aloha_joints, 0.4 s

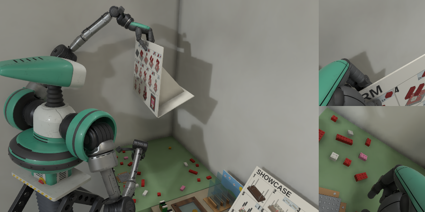R joints -6 26 -8 130 36 -73 -18, 380 -140 48, 5 2 -100, 74 68 5, 10, tips 15 29 124, 16 65 126, 6 43 72, -10 40 66, -21 39 59. L joints 140 -1 -79 40 125 -75 16, 453 -162 674, -10 -39 -92, -69 69 -22, 0, tips 16 -35 124, 21 -48 125, 4 -46 123, -12 -44 121, -28 -49 109. Torso joints 268. Base. Camera -543 -844 878, 79 48 -38, 53 -85 3
[2.442, -0.024, -1.383, 0.694, 2.184, -1.311, 0.283, 0.00, 0.016, -0.035, 0.124, 0.021, -0.048, 0.125, 0.004, -0.046, 0.123, -0.012, -0.044, 0.121, -0.028, -0.049, 0.109, -0.108, 0.451, -0.148, 2.275, 0.631, -1.280, -0.314, 0.11, 0.015, 0.029, 0.124, 0.016, 0.065, 0.126, 0.006, 0.043, 0.072, -0.010, 0.040, 0.066, -0.021, 0.039, 0.059, 0.268, 0.000, 0.000, 0.000]

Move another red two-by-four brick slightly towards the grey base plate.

[2.445, -0.025, -1.381, 0.690, 2.185, -1.313, 0.281, 0.00, 0.018, -0.062, 0.112, 0.018, -0.027, 0.113, 0.005, -0.033, 0.113, -0.011, -0.042, 0.120, -0.028, -0.050, 0.109, 0.197, 0.457, -0.323, 2.057, 0.920, -1.360, -0.701, 0.11, 0.016, 0.029, 0.124, 0.015, 0.064, 0.126, 0.006, 0.043, 0.074, -0.010, 0.040, 0.066, -0.021, 0.039, 0.059, 0.267, 0.000, 0.000, 0.000]
